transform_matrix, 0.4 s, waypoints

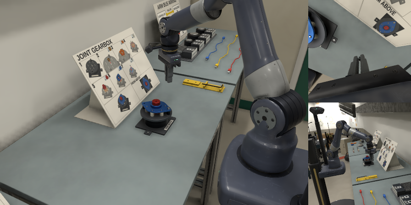R 481 -243 105, 0 -1 -100, 77 -64 1, 8. Base. Camera 114 700 584, 36 -78 -51, -91 -42 0
matrix: 0.642 0.767 0.000 0.481 0.767 -0.642 -0.013 -0.243 -0.010 0.009 -1.000 0.105; gripper: 0.008
base: 0.000 0.000 0.000

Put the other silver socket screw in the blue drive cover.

matrix: -0.173 0.985 0.002 0.492 0.985 0.173 -0.008 -0.158 -0.008 0.001 -1.000 0.115; gripper: 0.000
